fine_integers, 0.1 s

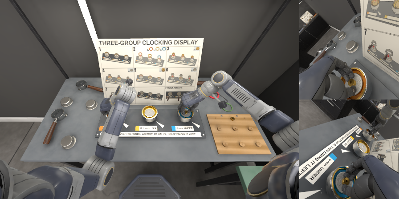R 473 -202 66, 1 -1 -100, -14 99 -1, 15, tips 15 31 124, 24 62 126, 6 61 125, -10 41 65, -21 39 60. L 473 199 65, 1 0 -100, -27 -96 0, 17, tips 14 -30 125, 24 -62 125, 6 -62 125, -10 -40 66, -21 -39 59. Base. Head 0 53. Camera 109 -1 658, 60 0 -80, 0 -100 0
47321,-20181,6552,-2213,31281,-96,1509,1544,3136,12446,2411,6151,12592,624,6141,12544,-982,4072,6547,-2144,3914,5972,47332,19915,6503,31125,-4258,101,1673,1445,-3015,12480,2388,-6188,12540,620,-6188,12548,-980,-4005,6629,-2115,-3944,5902,0,0,0,2,9252

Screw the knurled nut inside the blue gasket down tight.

47331,-20156,6575,-3440,31177,-78,0,1455,3455,12441,2411,6051,12592,624,5641,12544,-984,4075,6562,-2081,3898,5932,47235,19941,6458,31291,-2896,84,1218,1546,-2992,12462,2388,-5688,12540,620,-5688,12548,-987,-4029,6553,-2176,-3949,5835,2,3,3,0,9252
